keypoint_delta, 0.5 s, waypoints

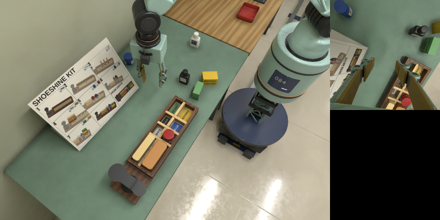R -57 844 622, 1 100 -1, 96 -1 -28, 72. Camera 1814, 0 88 48, 100 0 0

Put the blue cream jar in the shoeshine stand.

R416518673494499481501501524
